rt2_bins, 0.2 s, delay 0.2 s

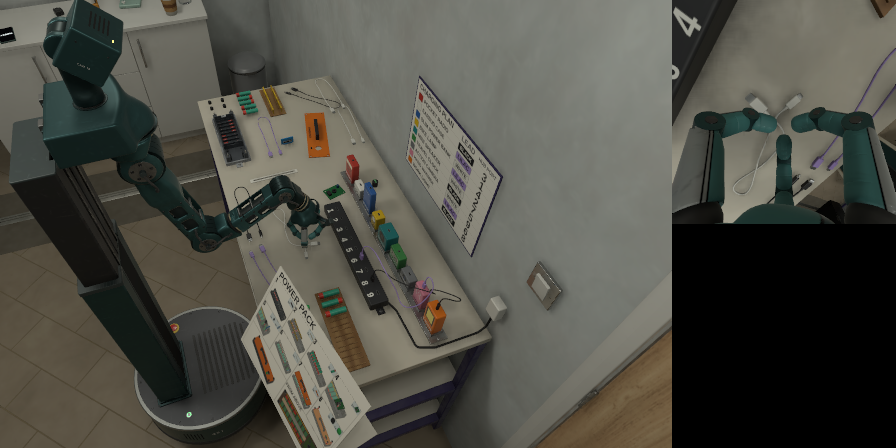R 467 -29 48, -7 -16 -99, -99 -13 9, 19, tips 0 -18 136, 16 9 136, -14 8 136. Base. Camera 204 -963 1298, 23 59 -77, 94 -35 1

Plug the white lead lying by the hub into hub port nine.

0 127 125 120 128 128 140 224 128 128 128 128 128 128 128 128 128 128 128 128
